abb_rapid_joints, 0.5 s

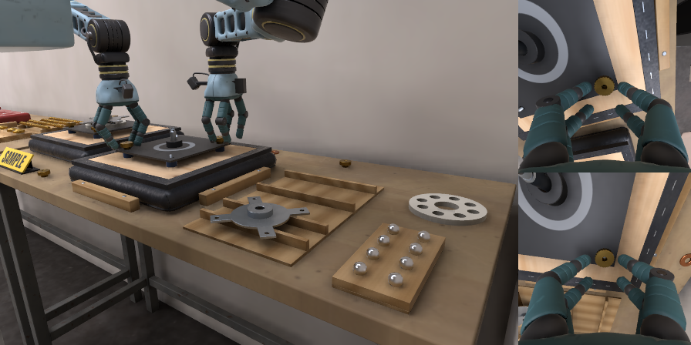R joints 63 37 -80 105 67 -89 56, 431 -112 90, 0 0 -100, 98 18 0, 36, tips 19 -26 131, 19 26 131, -19 26 131, -19 -26 131. L joints 86 32 -112 130 -109 73 -98, 288 70 84, -1 -1 -100, -95 31 0, 34, tips 19 25 131, 19 -25 131, -19 -24 131, -19 24 131. Torso joints 741. Base. Camera -182 -669 255, 76 58 -30, 60 -80 -3
T_ROB_R: MoveAbsJ [63.1,37.3,-80.1,105.5,67.5,-88.9,56.2], vmax, fine, tool0;
T_ROB_R: g_MoveTo 35.6;
T_ROB_R: Set_thumb [18.6,-26.1,131.0];
T_ROB_R: Set_index [18.6,25.7,130.9];
T_ROB_R: Set_middle [-18.6,25.8,131.0];
T_ROB_R: Set_ring [-18.6,-25.6,131.2];
T_ROB_L: MoveAbsJ [85.7,32.3,-112.3,129.5,-108.9,73.3,-97.6], vmax, fine, tool0;
T_ROB_L: g_MoveTo 33.8;
T_ROB_L: Set_thumb [19.1,24.8,130.7];
T_ROB_L: Set_index [18.6,-25.2,131.3];
T_ROB_L: Set_middle [-18.6,-24.1,130.6];
T_ROB_L: Set_ring [-18.6,24.3,131.1];
Set_torso [740.5];
Set_base [0.0,0.0,0.0];

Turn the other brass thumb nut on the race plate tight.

T_ROB_R: MoveAbsJ [62.7,37.1,-80.4,105.0,66.9,-88.5,56.2], vmax, fine, tool0;
T_ROB_R: g_MoveTo 12.8;
T_ROB_R: Set_thumb [18.6,-13.6,131.0];
T_ROB_R: Set_index [18.6,13.7,130.9];
T_ROB_R: Set_middle [-18.6,13.5,131.1];
T_ROB_R: Set_ring [-18.6,-13.3,131.2];
T_ROB_L: g_MoveTo 33.7;
T_ROB_L: Set_thumb [19.0,24.5,130.7];
T_ROB_L: Set_index [18.6,-25.0,131.2];
T_ROB_L: Set_middle [-18.6,-24.0,130.6];
T_ROB_L: Set_ring [-18.6,23.9,130.6];
Set_base [0.0,0.2,0.0];
